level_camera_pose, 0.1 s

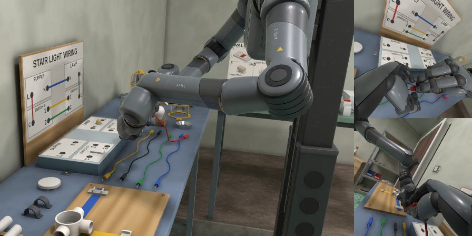R -70 354 1119, -14 80 -58, -46 -58 -68, 0, tips 18 38 123, 25 58 125, 6 52 125, -13 42 57. L -74 376 1105, 49 41 77, 84 -45 -29, 13, tips 18 -25 108, 26 -65 109, 6 -44 74, -13 -40 66. Base. Camera 1366, 2 30 95, 100 -6 0
R482588530486580442454442432000t500500500i500500500m500500500r500500500 L481594526549541577584455471013t500500500i500500500m500500500r500500500 B500500500

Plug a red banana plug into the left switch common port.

Rt501512496i500494498m500493496 L481595524549541577584455471011t500498500m500500501
